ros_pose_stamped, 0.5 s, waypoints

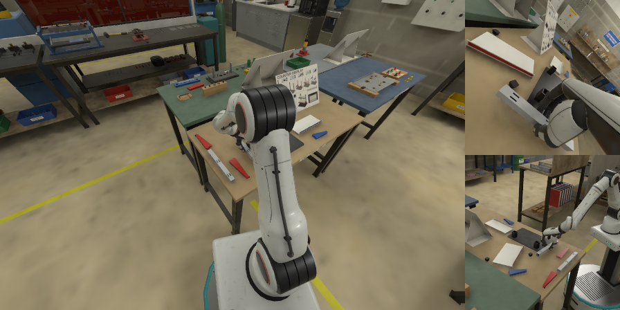R 647 -69 53, -6 -7 -100, 38 -92 4, 19, tips 21 47 176, 33 87 177, 9 87 177, -14 61 79, -31 60 72. Base. Head -11 49. Camera 19 141 756, 64 -13 -76, -20 -98 0
pose: {position: {x: 0.6470, y: -0.0686, z: 0.0526}, orientation: {x: 0.980, y: 0.192, z: -0.037, w: 0.028}}
gripper: {position: 0.0188}
thumb: {thumb_x: 0.0214, thumb_y: 0.0472, thumb_z: 0.1755}
index: {index_x: 0.0329, index_y: 0.0873, index_z: 0.1773}
middle: {middle_x: 0.0089, middle_y: 0.0873, middle_z: 0.1769}
ring: {ring_x: -0.0142, ring_y: 0.0609, ring_z: 0.0793}
little: {little_x: -0.0312, little_y: 0.0598, little_z: 0.0722}
base: {forward: 0.0000, left: 0.0000, turn_left: 0.000}
head: {pan: -0.198, tilt: 0.860}

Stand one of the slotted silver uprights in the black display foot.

pose: {position: {x: 0.6709, y: -0.0939, z: 0.1292}, orientation: {x: 0.944, y: 0.187, z: 0.255, w: 0.091}}
gripper: {position: 0.0042}
thumb: {thumb_x: 0.0246, thumb_y: 0.0794, thumb_z: 0.1632}
index: {index_x: 0.0312, index_y: 0.0709, index_z: 0.1720}
middle: {middle_x: 0.0079, middle_y: 0.0719, middle_z: 0.1706}
ring: {ring_x: -0.0144, ring_y: 0.0614, ring_z: 0.0786}
little: {little_x: -0.0306, little_y: 0.0598, little_z: 0.0721}
base: {forward: 0.0001, left: 0.0003, turn_left: 0.000}
